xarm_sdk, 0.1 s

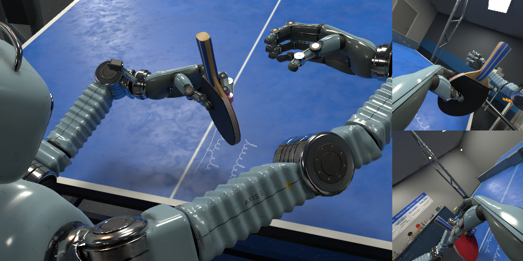R 602 -277 1090, -66 74 -10, 75 67 2, 72, tips 16 44 128, 25 133 128, 7 133 128, -11 134 122, -27 137 107. L 606 -129 955, -67 -69 -28, -67 72 -16, 7, tips 17 -79 125, 25 -102 127, 6 -102 127, -11 -102 122, -28 -101 106. Camera -268 -481 1613, 72 33 -61, 35 -93 -10
right.set_servo_cartesian([601.6, -277.3, 1090.2, 170.3, -84.4, 141.4])
right.set_gripper_position(566)
right.move_thumb(16.4, 44.4, 128.0)
right.move_index(24.6, 132.9, 127.5)
right.move_middle(6.9, 132.8, 127.6)
right.move_ring(-11.3, 134.1, 122.4)
right.move_little(-27.3, 136.5, 106.5)
left.set_servo_cartesian([605.6, -128.9, 955.3, -149.6, -71.3, -166.2])
left.set_gripper_position(58)
left.move_thumb(16.6, -78.7, 125.5)
left.move_index(25.1, -102.5, 127.0)
left.move_middle(6.0, -102.5, 126.7)
left.move_ring(-11.2, -102.0, 122.0)
left.move_little(-27.9, -101.3, 106.0)

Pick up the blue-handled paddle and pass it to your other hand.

right.set_servo_cartesian([601.3, -276.7, 1090.6, 170.5, -84.3, 141.4])
right.set_gripper_position(565)
right.move_thumb(16.5, 44.3, 128.0)
right.move_index(24.6, 133.1, 127.5)
right.move_middle(6.8, 132.9, 127.9)
right.move_ring(-11.3, 134.5, 122.3)
right.move_little(-27.2, 136.5, 106.5)
left.set_servo_cartesian([605.6, -129.2, 955.8, -149.5, -71.4, -166.3])
left.set_gripper_position(0)
left.move_thumb(18.7, -96.7, 117.5)
left.move_index(23.5, -89.7, 123.1)
left.move_middle(5.8, -96.7, 124.9)
left.move_ring(-11.2, -99.4, 121.3)
left.move_little(-27.8, -100.8, 105.9)
